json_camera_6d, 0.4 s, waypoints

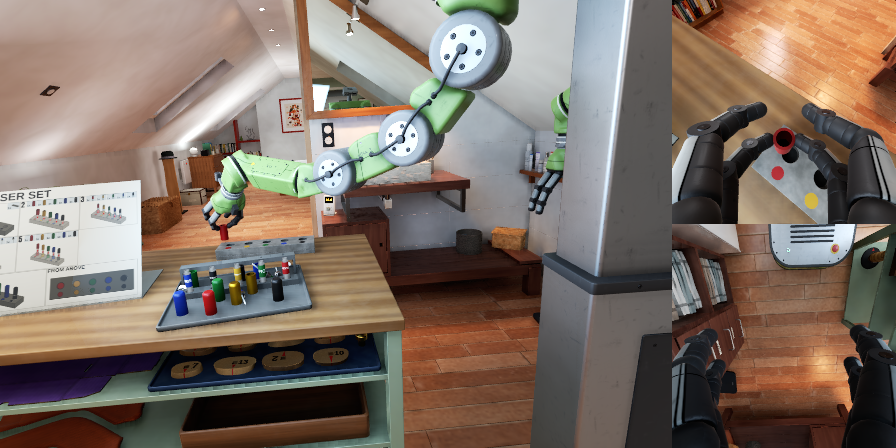R 592 -47 977, 7 97 25, -100 7 -1, 126, tips 18 -74 147, 18 74 147, -18 74 147, -18 -74 147. L -352 -9 1155, -41 53 74, 78 -21 59, 34, tips 18 25 146, 18 -25 147, -18 -17 148, -18 18 148. Base. Camera 369, -7 -96 -25
{"right": {"position": [0.592, -0.047, 0.977], "rotation": [0.026, 0.251, -0.968, -0.997, 0.072, -0.009], "gripper": 0.126, "thumb": [0.018, -0.074, 0.147], "index": [0.018, 0.074, 0.147], "middle": [-0.018, 0.074, 0.147], "ring": [-0.018, -0.074, 0.147]}, "left": {"position": [-0.352, -0.009, 1.155], "rotation": [-0.470, -0.819, 0.328, 0.781, -0.213, 0.588], "gripper": 0.034, "thumb": [0.018, 0.025, 0.146], "index": [0.018, -0.025, 0.147], "middle": [-0.018, -0.017, 0.148], "ring": [-0.018, 0.018, 0.148]}, "base": [0.000, 0.000, 0.000]}

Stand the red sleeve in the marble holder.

{"right": {"position": [0.592, -0.047, 0.978], "rotation": [0.026, 0.251, -0.968, -0.997, 0.070, -0.009], "gripper": 0.126, "thumb": [0.018, -0.074, 0.147], "index": [0.018, 0.074, 0.147], "middle": [-0.018, 0.074, 0.147], "ring": [-0.018, -0.074, 0.147]}, "left": {"position": [-0.336, 0.003, 1.158], "rotation": [-0.470, -0.819, 0.328, 0.781, -0.213, 0.588], "gripper": 0.034, "thumb": [0.018, 0.025, 0.146], "index": [0.018, -0.025, 0.147], "middle": [-0.018, -0.010, 0.145], "ring": [-0.018, 0.011, 0.146]}, "base": [0.000, 0.000, 0.000]}
